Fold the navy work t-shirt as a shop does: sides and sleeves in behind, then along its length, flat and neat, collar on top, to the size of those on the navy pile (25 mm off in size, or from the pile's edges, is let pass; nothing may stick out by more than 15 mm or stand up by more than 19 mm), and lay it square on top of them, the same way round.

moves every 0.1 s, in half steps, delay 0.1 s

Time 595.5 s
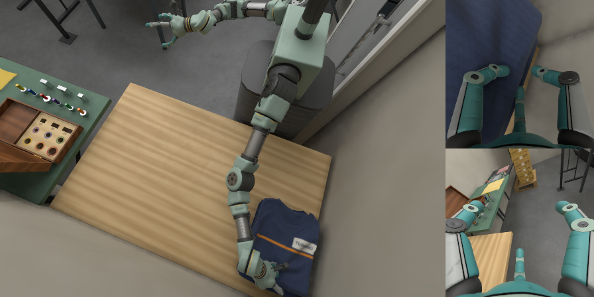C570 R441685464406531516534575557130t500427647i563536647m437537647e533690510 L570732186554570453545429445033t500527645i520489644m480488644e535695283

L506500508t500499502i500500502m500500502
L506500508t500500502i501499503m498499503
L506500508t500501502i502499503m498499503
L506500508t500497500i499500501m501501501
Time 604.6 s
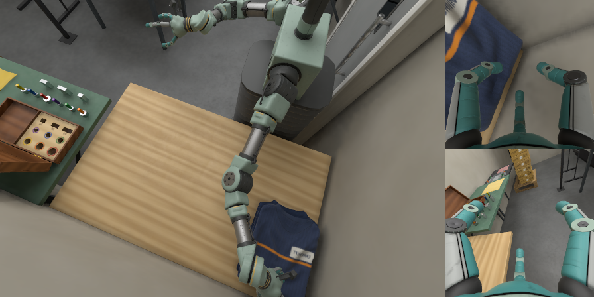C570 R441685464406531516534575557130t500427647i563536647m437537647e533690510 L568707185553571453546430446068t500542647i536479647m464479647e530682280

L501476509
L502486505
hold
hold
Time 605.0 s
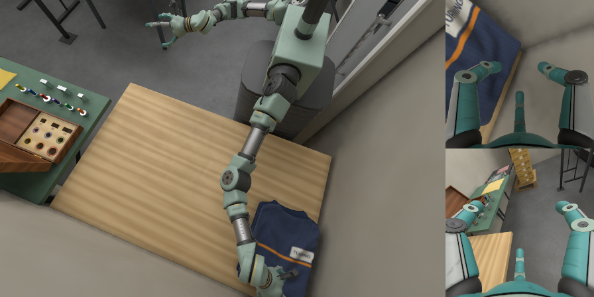C570 R441685464406531516534575557130t500427647i563536647m437537647e533690510 L568705186553571453545430446070t500543647i537479647m463479647e529682280

hold
L504496506499498502500t500501500
L506496513501494504500t500503500i502499500m498499500
L511494523501490509500
L516492533501486515500t500503500i504498500m496498500
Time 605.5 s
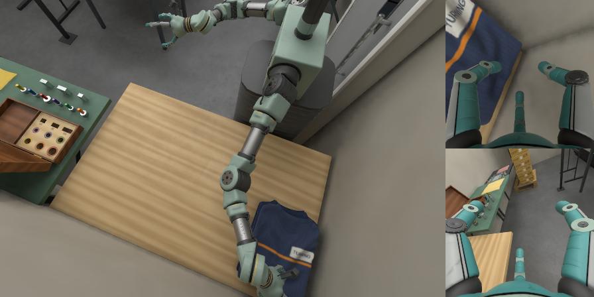C570 R441685464406531516534575557130t500427647i563536647m437537647e533690510 L568704187553572455548431447073t500545647i538478647m462478647e529682281

L521490543502482520500t500503500
L525490551502478524500t500503500i504498500m496498500
L525488555504476525500t500504500i504498500m496498500
L526488558503474527500t500504500i503498500m497498500
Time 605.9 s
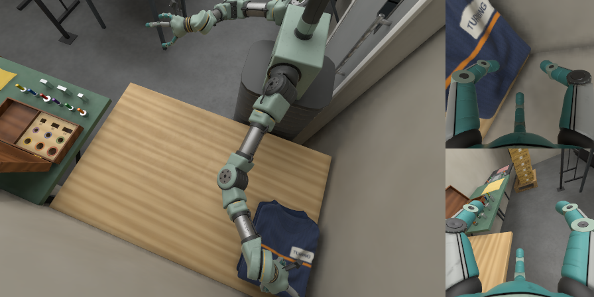C570 R441685464406531516534575557130t500427647i563536647m437537647e533690510 L572704195548578461562438452081t500548647i542476647m458476647e526680282

L526488558503474527500t500505500i504497500m496497500
L529488557503474527500m497498500
L527490556504476525500t500505500i504497500m496497500
L527488556504474525500i504498500m497498500
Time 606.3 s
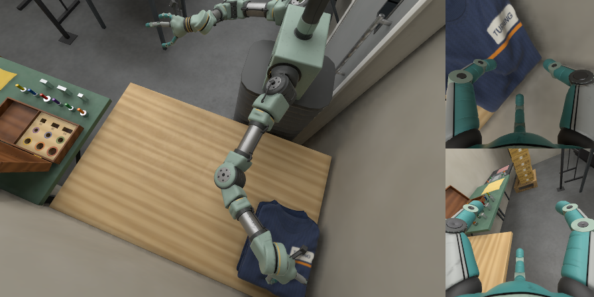C570 R441685464406531516534575557130t500427647i563536647m437537647e533690510 L576702206540587470579451463092t500554647i546473647m454473647e524676282

L526490558504474525500t500505500i505498500m495497500
L528488559503474527500
L528490559503476527500t500505500i504498500m495498500
L529488557502476526500t500503500i503498500
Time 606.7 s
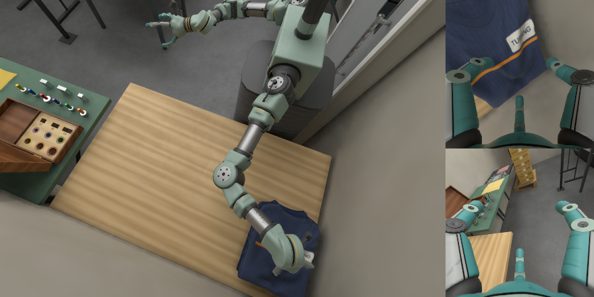C570 R441685464406531516534575557130t500427647i563536647m437537647e533690510 L579701214532592476589462473100t500558647i550471647m450471647e523671281

L527490556503474527500t500505500i504497500m496498500
L527490556503474527500t500502500
L527490556503474527500t500505500i505497500m496497500
L528490559503476527500t500502500i502499500m498498500
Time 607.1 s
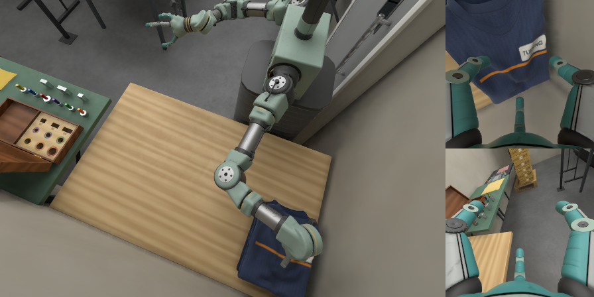C570 R441685464406531516534575557130t500427647i563536647m437537647e533690510 L584700225519597482597479488111t500564647i555468647m445468647e524666280

L528490559503476527500t500506500i505497500m495497500
L528490559503476527500t500502500i502499500m497499500
L528490559503474527500t500506500i505497500m495497500
L527490556504476525500t500502500i502499500m498499500
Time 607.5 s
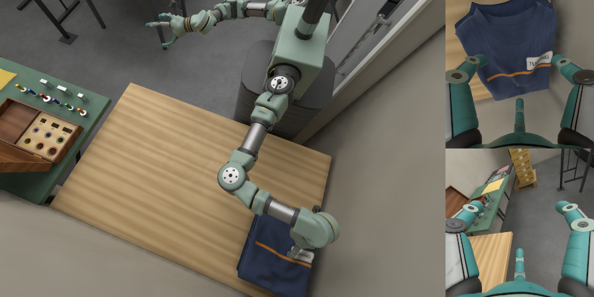C570 R441685464406531516534575557130t500427647i563536647m437537647e533690510 L587699233508599485600492500118t500567647i558466647m442466647e527661278

L527490552503478522500t500505500i505497500m496497500
L522492546504480520500t500502500i503499500m498499500
L517494536501484515500t500503500i503498500m497498500
L513494524502490511500
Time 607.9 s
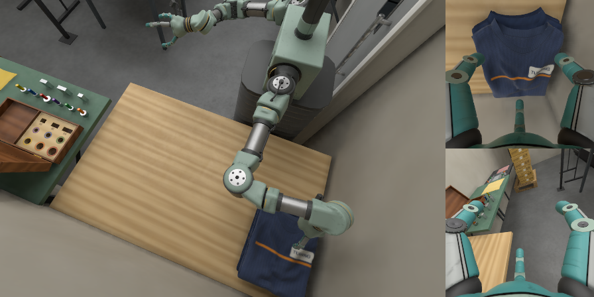C570 R441685464406531516534575557130t500427647i563536647m437537647e533690510 L591698241498599487599504512127t500572647i562464647m438464647e531658275

L508496513
hold
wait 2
L503500499
L501504492497500501500
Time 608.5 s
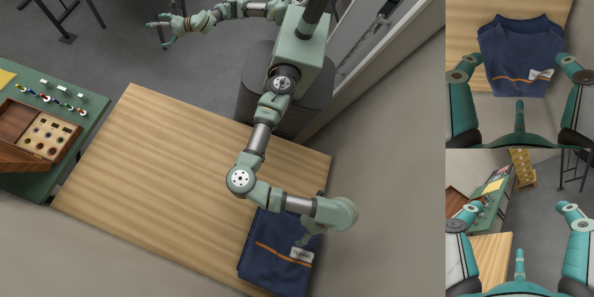C570 R441685464406531516534575557130t500427647i563536647m437537647e533690510 L591698243495599488599506514129t500573647i563463647m437464647e532657275

L498514482495500502500
L497522473
L493532466493500502500
L494538462493500502500
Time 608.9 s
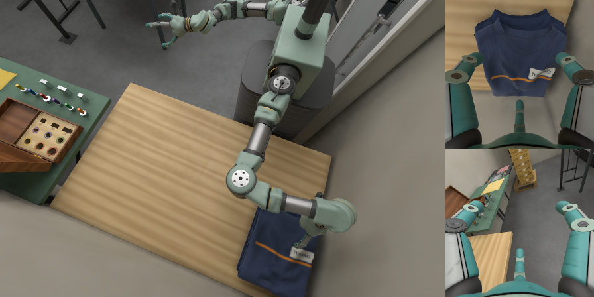C570 R441685464406531516534575557130t500427647i563536647m437537647e533690510 L590701239494599485599508514129t500573647i563463647m437464647e532658275

L492542461490500503500
L494544464492500504500
L494546468492500504500
L495546471490500503500
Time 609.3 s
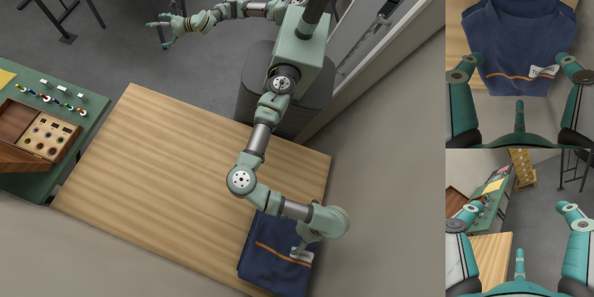C570 R441685464406531516534575557130t500427647i563536647m437537647e533690510 L589708233493598481599510514129t500573647i563463647m437464647e532659275

L498548476490498503500
L496548480490500503500
L497550484492500504500
L500550489493500502500
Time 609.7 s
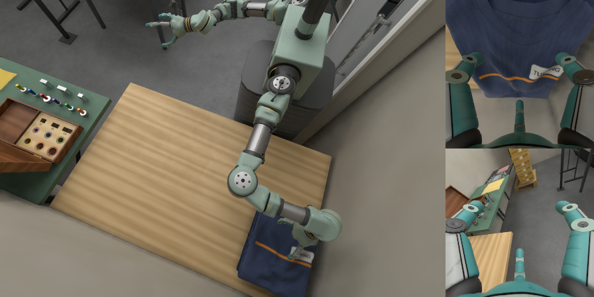C570 R441685464406531516534575557130t500427647i563536647m437537647e533690510 L588717228491597476598513513129t500573647i563463647m437464647e532660275

L500552494493500502500
L499552496
L501550498495500502500
L501544498
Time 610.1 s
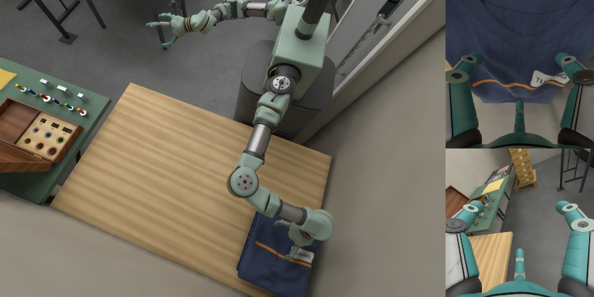C570 R441685464406531516534575557130t500427647i563536647m437537647e533690510 L587727227489596473598514512129t500573647i563463647m437464647e533661275

L503534499497498501500
L502522501
L502510501498500499500
hold
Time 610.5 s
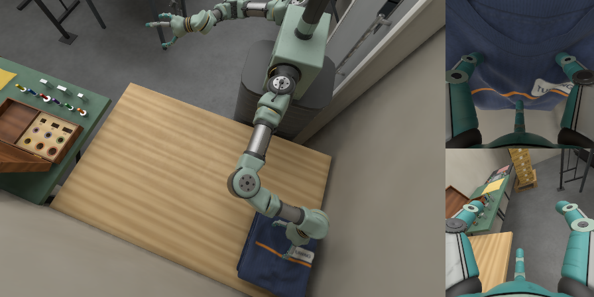C570 R441685464406531516534575557130t500427647i563536647m437537647e533690510 L587731226489595472598515513130t500572647i563463647m437464647e533661275

Li500501500
hold
Lt500501500i501502500
Lt500501499
L500504500
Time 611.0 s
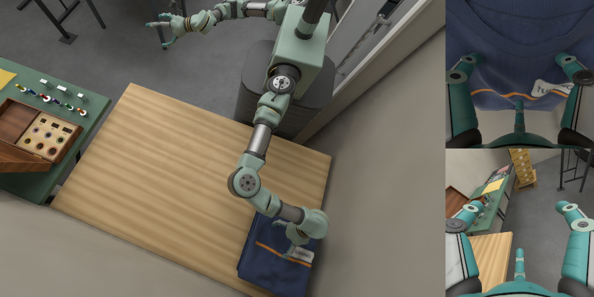C570 R441685464406531516534575557130t500427647i563536647m437537647e533690510 L587731226489595472598515513130t500573646i563462646m437464647e533661274

L500506500
L502508501t500501500i500503500
hold
L501508503497498501500t500502501i501503501m499500500
Lt500502500
L501508504t500503500i502503501m499499500
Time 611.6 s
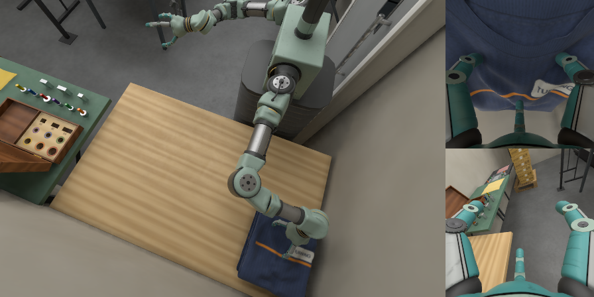C570 R441685464406531516534575557130t500427647i563536647m437537647e533690510 L587731227489595472598515513130t500572647i563462646m437463647e534661274

L502508507497498501500
L501508509498496499500t500505500i503503501m499499500
L500508511i504503501
L500508511498496499500t500506499i505503501m499500500
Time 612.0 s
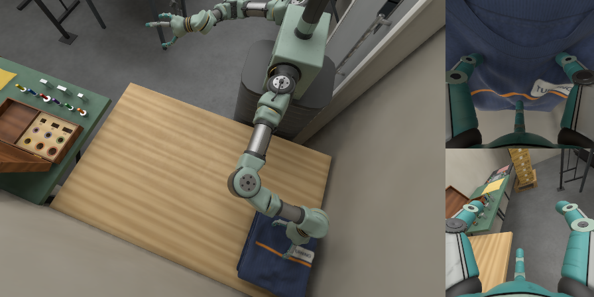C570 R441685464406531516534575557130t500427647i563536647m437537647e533690510 L588731227490595472598515514132t500574647i562462647m436462647e533661275

L502508511497496501500i507503500
L500508511t500505498i509503499m499500500
L500508511i511504498
L500508511498498499500t500504499i512504498m499499500
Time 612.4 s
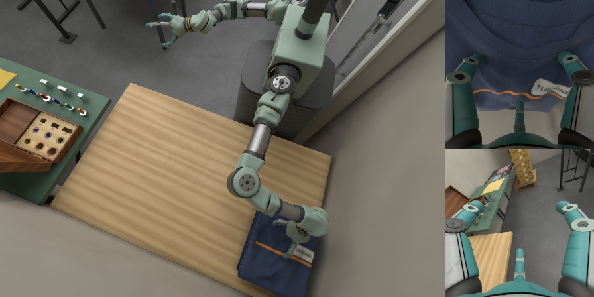C570 R441685464406531516534575557130t500427647i563536647m437537647e533690510 L588731228490595471597516517134t500577646i560461648m434462647e533661275

L502508513i514504497
L502508513498496499500i515503497m499499500
L502508513t500503499i516503496
L500508513i516503496
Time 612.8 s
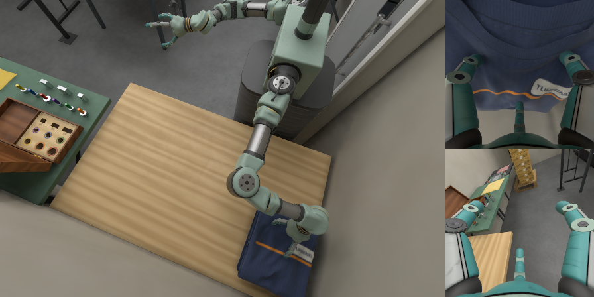C570 R441685464406531516534575557130t500427647i563536647m437537647e533690510 L589731229490595471597516519138t500579646i564461648m433461647e533661275

L500508513499498497500i515503496
Li513503496
L499508510t500502500
hold
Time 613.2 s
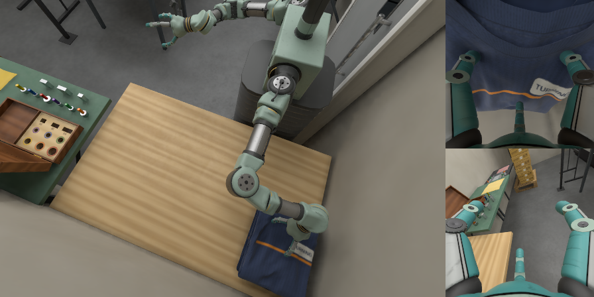C570 R441685464406531516534575557130t500427647i563536647m437537647e533690510 L589731230491595471597515520141t500579646i569461647m433461647e532661275

Lt500501500
hold
Li508503498
Lt500501500
Lt500500501i507503498
Lt500499500i506504498
L498506506
L498502506i506503499
L498494506i505503499
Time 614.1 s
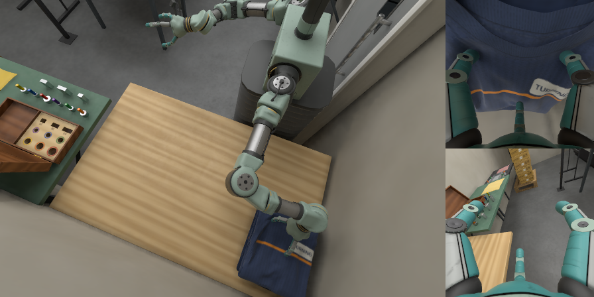C570 R441685464406531516534575557130t500427647i563536647m437537647e533690510 L589731231491595471597515520142t500579646i570461646m433461647e532661275

L499480504
L501466504i503503499
L501452503500500500500t500500501i501501500
L503444503503502499500i496498501
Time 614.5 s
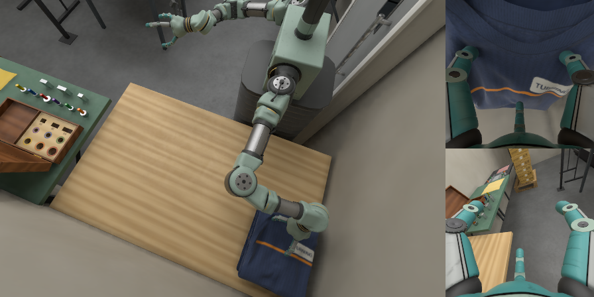C570 R441685464406531516534575557130t500427647i563536647m437537647e533690510 L588726231492595471597515520142t500578647i574464645m433461647e531661276

L505440504507502498500i494497501e495500502
L504440506510504497500e497502501
L505440510510504497500i497499501
L506440513510504497500
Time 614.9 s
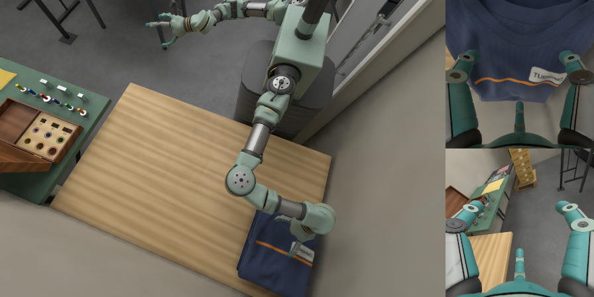C570 R441685464406531516534575557130t500427647i563536647m437537647e533690510 L589717232493597475597512519140t500578647i568461646m433461647e530661276

L507442517510504497500
L508442520511504498500
L509444524511504498500
L510444527511504498500
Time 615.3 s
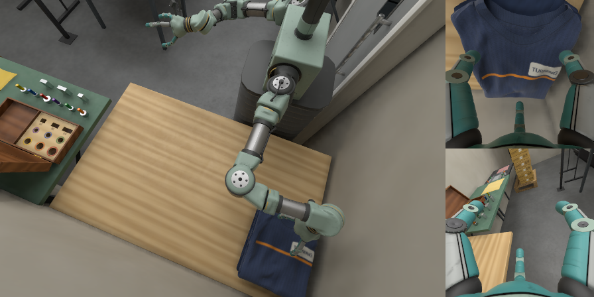C570 R441685464406531516534575557130t500427647i563536647m437537647e533690510 L590707236494598482598509517140t500578647i568461647m433461647e531659275

L510444531511504498500
L510446531510504497500
L508450530510502497500
L507458528507502498500
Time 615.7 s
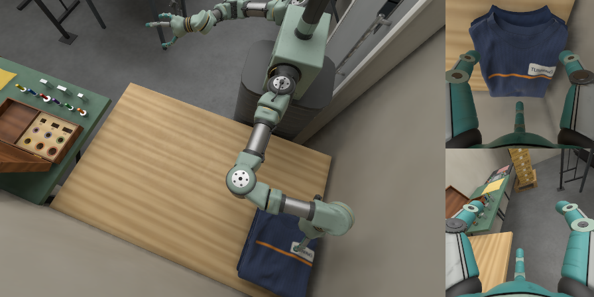C570 R441685464406531516534575557130t500427647i563536647m437537647e533690510 L591698241496599488599506516140t500578647i568461647m433461647e532658275

L507468523507502498500
L507478517
hold
hold
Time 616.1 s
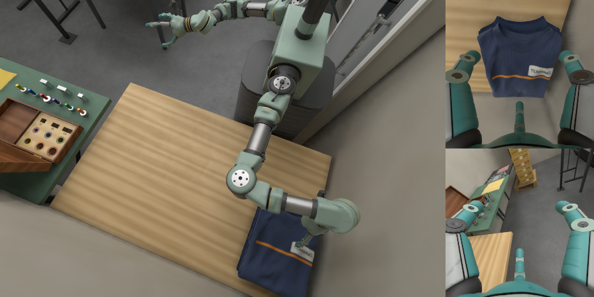C570 R441685464406531516534575557130t500427647i563536647m437537647e533690510 L592695243497599490599505515140t500578647i568461647m433461647e532657275

hold
L504502501499500502500t500499499i498500500m501501500
L504506501497500503500t500498500i496501501m503502501
L505516504492500504500t500494502i491505503m509505503
L507526505488500504500t500494500i495503500m506503500
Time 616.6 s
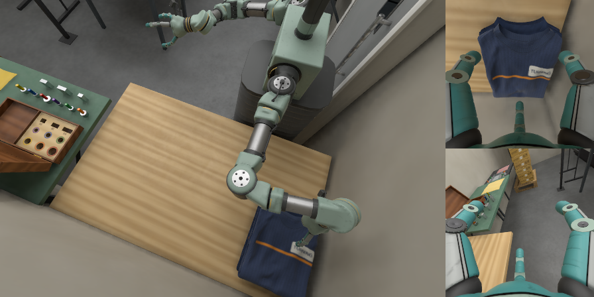C570 R441685464406531516534575557130t500427647i563536647m437537647e533690510 L592696243496599489599506515136t500577647i566462647m434462647e533657275

L508534507483500505500t500490499i492505499m508505499
L510540508480500508500i494503498m506504498
L510544508480500508500t500493499i493504499m508505499
L510546508480500508500t500494500i491505500m509505500
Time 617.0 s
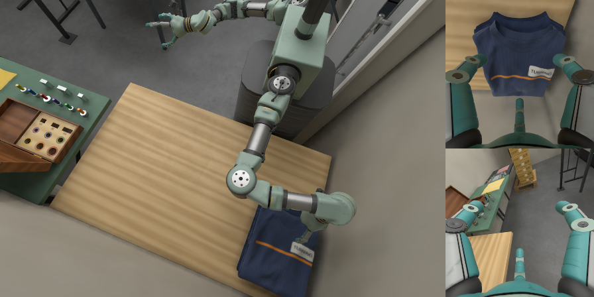C570 R441685464406531516534575557130t500427647i563536647m437537647e533690510 L593703244492597478598511514113t500566646i555468647m445468647e532658275

L510546508478500507500t500493500i490506500m510506500
L510546508478500507500t500492500i490506500m510506500
L510546508478500507500t500492500i490506500m510506500
L510546508480500508500t500492500i490506500m510506500
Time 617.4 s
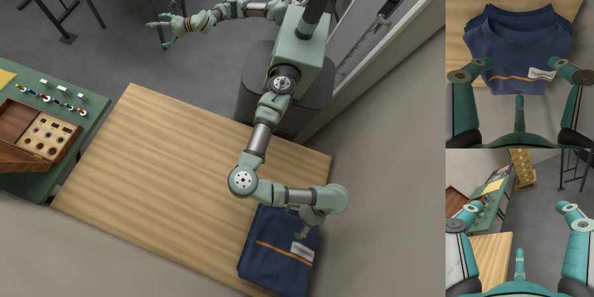C570 R441685464406531516534575557130t500427647i563536647m437537647e533690510 L594711245487593467598517512089t500557646i544474647m457475647e533658275

L512546508480500508500t500493500i490506500m510506500
L512544508480500508500t500492500i490506500m510506500
L511542506480500508500t500491500i489506500m510506500
L509536505483500507500t500488500i490506500m505502500
